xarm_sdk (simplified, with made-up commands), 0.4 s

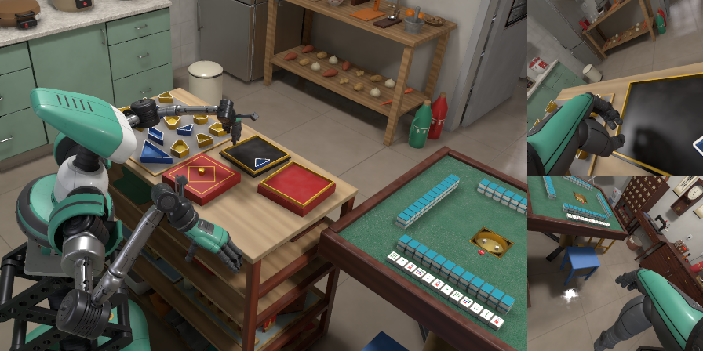R 394 -458 259, 1 1 -100, 94 -33 0, 96, tips 15 -12 123, 21 106 124, 4 106 125, -13 107 122, -28 104 102. L 636 342 80, 5 4 -100, -39 -92 -5, 14, tips 15 -32 125, 24 -61 125, 7 -61 126, -10 -40 66, -21 -39 59. Base. Camera 211 -1381 1194, 25 77 -58, 96 -26 6
right.set_servo_cartesian([393.5, -458.2, 258.7, 179.8, -0.8, 70.8])
right.set_gripper_position(850)
right.move_thumb(15.0, -12.0, 123.1)
right.move_index(21.1, 105.7, 124.2)
right.move_middle(4.0, 106.3, 125.3)
right.move_ring(-12.5, 106.7, 121.6)
right.move_little(-28.1, 104.4, 102.2)
left.set_servo_cartesian([636.0, 341.9, 80.2, -177.0, -1.7, -22.8])
left.set_gripper_position(125)
left.move_thumb(14.9, -32.1, 124.6)
left.move_index(23.7, -61.3, 125.3)
left.move_middle(6.7, -61.1, 125.5)
left.move_ring(-10.0, -39.8, 66.2)
left.move_little(-21.2, -39.4, 59.0)
base.move(0.0, 0.0, 0.0)

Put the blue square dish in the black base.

right.set_servo_cartesian([393.3, -458.0, 259.0, 179.7, -0.7, 70.8])
left.set_servo_cartesian([571.6, 420.0, 80.3, -175.3, -1.1, -29.2])
left.set_gripper_position(128)
left.move_thumb(14.9, -32.0, 124.5)
left.move_index(23.5, -61.7, 125.3)
left.move_middle(6.6, -61.2, 125.5)
left.move_ring(-10.1, -39.8, 66.2)
left.move_little(-21.6, -39.4, 58.3)
